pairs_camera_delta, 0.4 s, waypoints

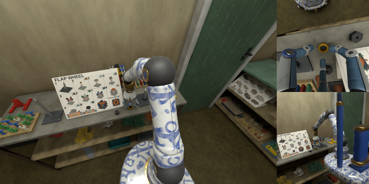R -60 92 797, -1 70 72, -91 -31 29, 46, tips 0 -36 146, 24 14 145, -25 14 145. Base. Camera 688, 0 -70 -72

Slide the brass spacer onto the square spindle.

position x=+0 y=+2 z=+2 rotation rx=+0.3 ry=-0.1 rz=+0.2 grip=+7 thumb thumb_x=+0 thumb_y=+1 thumb_z=+1 index index_x=+5 index_y=+3 index_z=+2 middle middle_x=-5 middle_y=+3 middle_z=+2
